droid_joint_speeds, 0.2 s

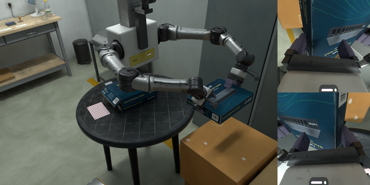R joints 91 19 -97 67 118 -61 39, 646 -19 948, 0 54 -84, 0 -84 -54, 94. L joints 89 38 -93 69 120 -70 26, 646 202 949, 0 -54 -84, 1 -84 54, 94. Torso joints 267. Base. Camera 1301 -886 1724, -70 47 -54, 61 79 -9

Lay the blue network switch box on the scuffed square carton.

[0.00, 0.00, 0.00, 0.02, 0.00, 0.01, 0.01, 0.00, 0.00, 0.01, 0.00, 0.02, 0.00, 0.00, 0.01, 0.00, 0.000, 0.003, 0.001, 0.00]
